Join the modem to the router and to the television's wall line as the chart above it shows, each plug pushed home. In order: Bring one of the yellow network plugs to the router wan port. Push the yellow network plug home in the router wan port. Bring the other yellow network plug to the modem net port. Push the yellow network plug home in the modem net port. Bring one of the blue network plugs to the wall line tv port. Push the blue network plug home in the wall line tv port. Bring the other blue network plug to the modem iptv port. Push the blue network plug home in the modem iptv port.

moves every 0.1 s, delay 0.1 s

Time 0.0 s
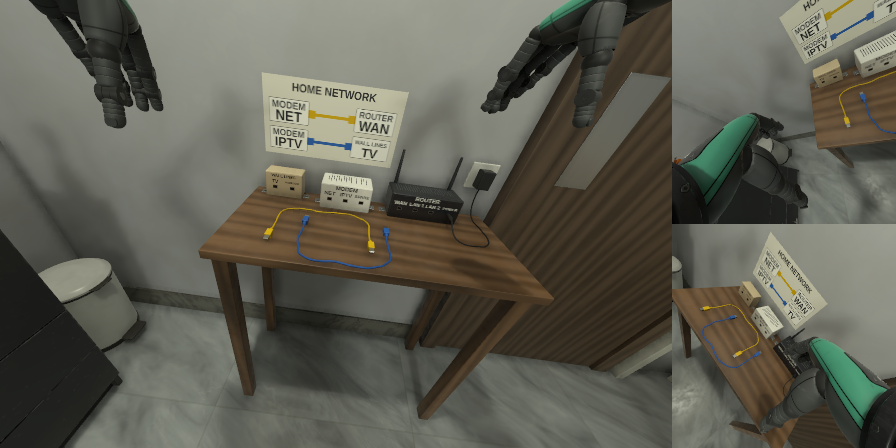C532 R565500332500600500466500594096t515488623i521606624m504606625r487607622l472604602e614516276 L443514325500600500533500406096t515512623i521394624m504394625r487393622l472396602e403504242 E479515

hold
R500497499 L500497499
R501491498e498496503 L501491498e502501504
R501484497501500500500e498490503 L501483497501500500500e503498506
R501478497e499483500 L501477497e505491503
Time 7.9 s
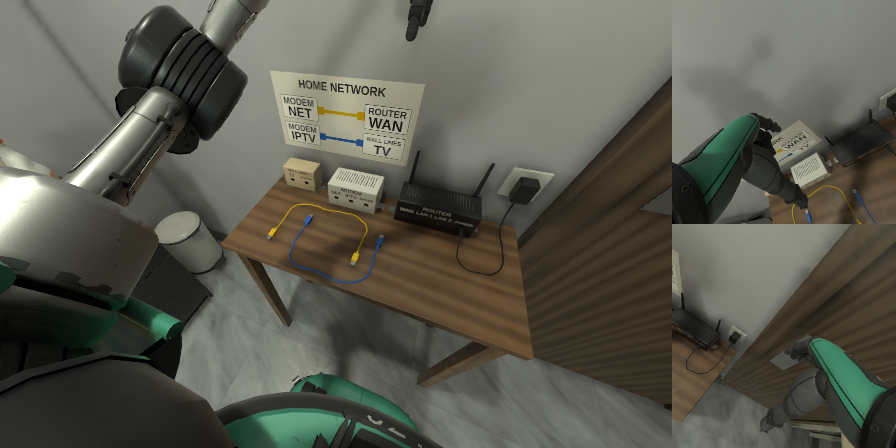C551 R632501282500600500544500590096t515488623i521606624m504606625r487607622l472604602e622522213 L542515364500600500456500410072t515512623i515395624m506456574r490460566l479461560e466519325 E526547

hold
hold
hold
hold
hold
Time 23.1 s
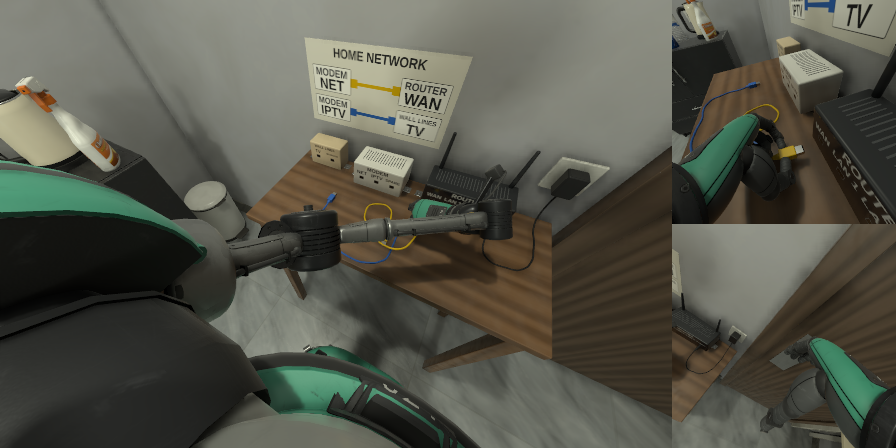C553 R635501276500600500548500588096t515488623i521606624m504606625r487607622l472604602e621521208 L557625347521589540588500453005t518467607i519441609m506455563r490457556l478458551e487578302 E529548

L502498507500498500500t501491495i501512492e507492503
L504498510500497500500t501492496i502511494e509488504
L505498511500497500500t500493496i502510494e510488503
L504498508t500494497i502509495e508491503
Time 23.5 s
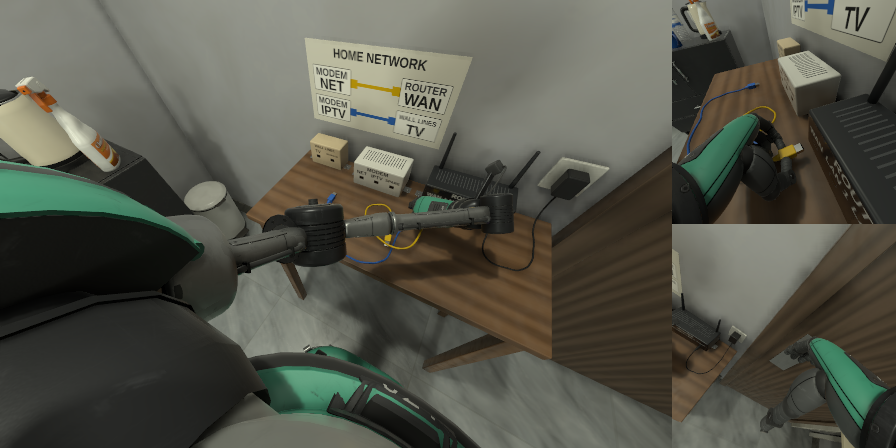C553 R635501276500600500548500588096t515488623i521606624m504606625r487607622l472604602e621521208 L559624351520589541590500456005t519468607i518441609m506455563r490457556l478458551e490574303 E529548

L503498505t500495497i502508495e504493503
hold
Li501508496
Lt500496498
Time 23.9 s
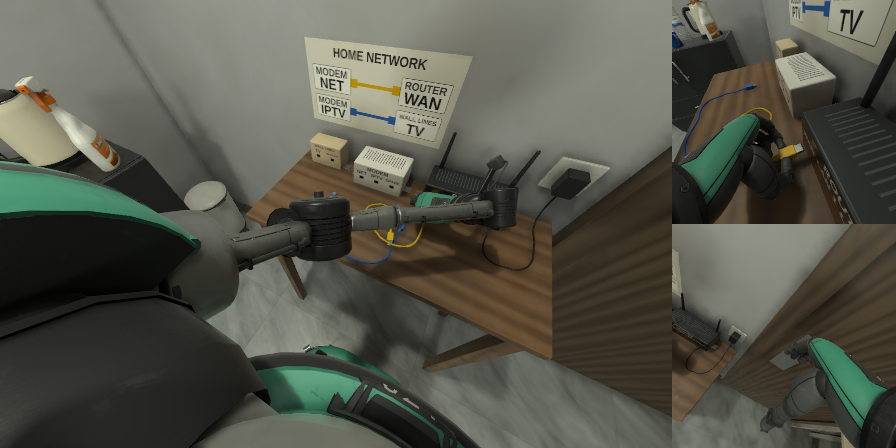C553 R635501276500600500548500588096t515488623i521606624m504606625r487607622l472604602e621521208 L560624352520589541590500457005t519468607i519441609m506455563r490457556l478458551e491572304 E529548

Li501507496
hold
hold
L500500501500502500500
L500500501500505500500e494499506
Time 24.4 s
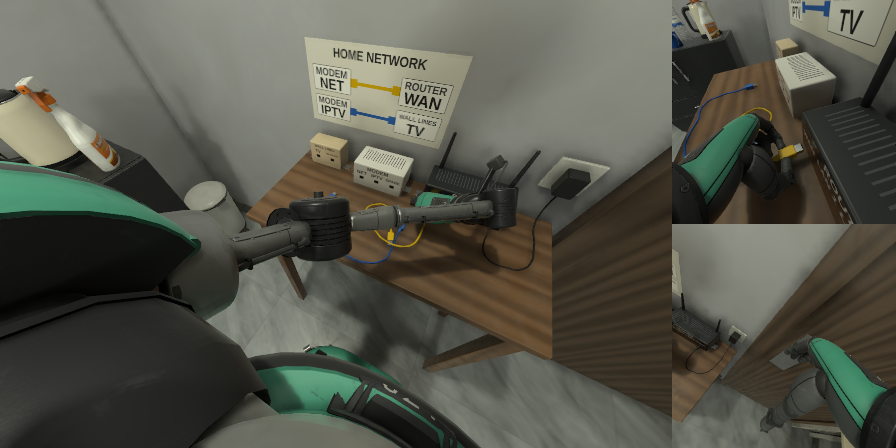C553 R635501276500600500548500588096t515488623i521606624m504606625r487607622l472604602e621521208 L560624352520589541590500456005t519468607i518441609m506455563r490457556l478458551e491572304 E529548

L500500500500506500500
L500500500500505500500
L499500500500503500500
hold
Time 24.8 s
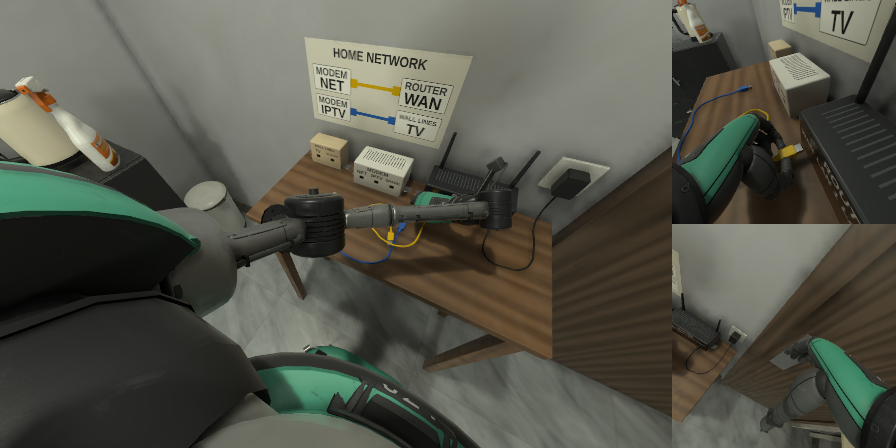C553 R635501276500600500548500588096t515488623i521606624m504606625r487607622l472604602e621521208 L560624352523589539587500450005t519468607i518441609m506455563r490457556l478458551e488573306 E529548

hold
hold
L500500500
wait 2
L501499501
L503499503t499497498e504494502
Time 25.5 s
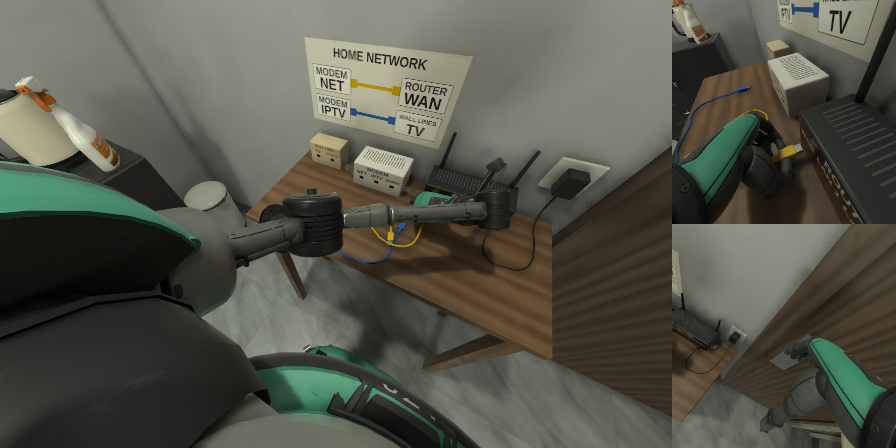C553 R635501276500600500548500588096t515488623i521606624m504606625r487607622l472604602e621521208 L560624352523589539586500450005t519468607i518441609m506455563r490457556l478458551e488573306 E529548

L504499503e505492503
L503499503e504493503
L501500503
L499500502
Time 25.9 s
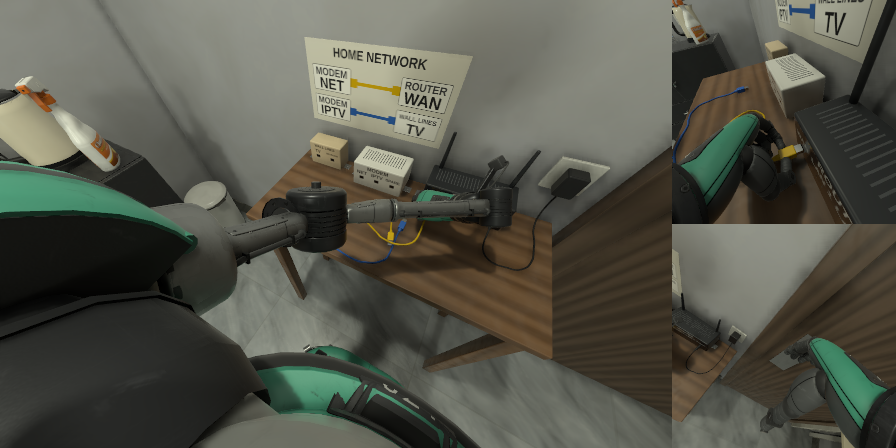C553 R635501276500600500548500588096t515488623i521606624m504606625r487607622l472604602e621521208 L561624354523589539586500450005t518468607i518441609m506455563r490457556l478458551e490570307 E529548

L501499501
L502499501e503495501
L502499502e503493502
Le501494503
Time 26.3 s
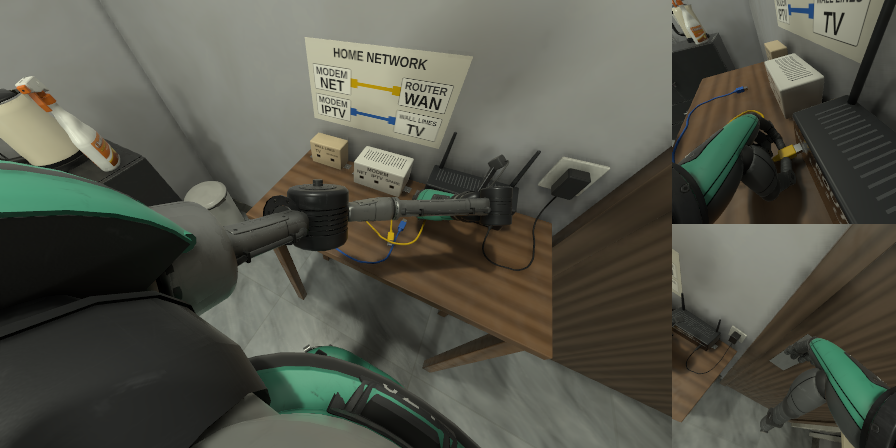C553 R635501276500600500548500588096t515488623i521606624m504606625r487607622l472604602e621521208 L562624354523589539586500450005t518468607i518441609m506455563r490457556l478458551e491569308 E529548

L501500502
hold
hold
hold
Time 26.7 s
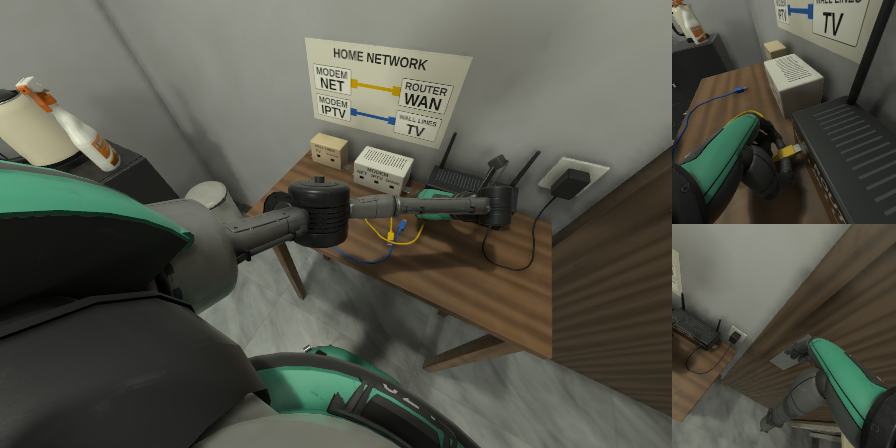C553 R635501276500600500548500588096t515488623i521606624m504606625r487607622l472604602e621521208 L562624354523589539586500450005t518468607i518441608m506455563r490457556l478458551e491568308 E529548

hold
Lt500492496i503512494m500501501r500500501l501501501
L501500503t501486492i504517489e501496502
L502500504t501483490i503520487e502493503
L503499504t501483490r500499499e504493502
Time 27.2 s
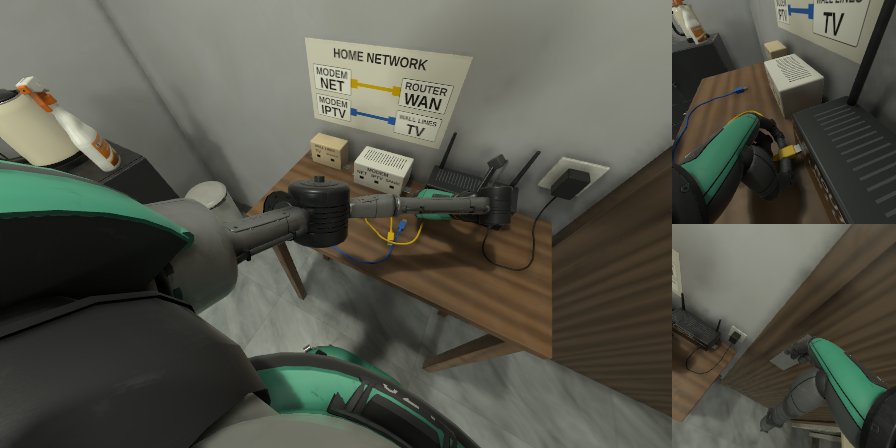C553 R635501276500600500548500588096t515488623i521606624m504606625r487607622l472604602e621521208 L562624355523589539586500450004t517467606i519441609m506455564r490458557l479459552e491566309 E529548

L503499505t502483490i504521486m500499499l500499499
L503500505
Lt503483490i504520486
hold
